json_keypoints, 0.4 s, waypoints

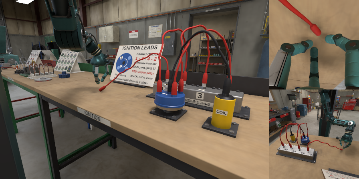R 282 438 71, 0 13 -99, -100 -1 -1, 24, tips 0 -12 153, 31 18 152, -11 6 153. Base. Camera 103 -427 234, 42 87 -25, 90 -43 0
{"arm": {"points": [281.1, 421.5, 189.9, 303.5, 437.8, 71.1, 259.7, 437.3, 70.8], "thumb": [0.0, -12.0, 152.5], "index": [31.4, 18.1, 152.3], "middle": [-10.7, 6.2, 152.9]}, "base": [0.0, 0.0, 0.000]}

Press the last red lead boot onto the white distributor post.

{"arm": {"points": [296.0, 416.0, 167.9, 312.6, 437.1, 48.9, 268.7, 435.2, 50.6], "thumb": [0.0, -11.9, 152.6], "index": [31.4, 18.2, 152.3], "middle": [-10.3, 6.5, 152.9]}, "base": [0.1, 0.0, 0.000]}
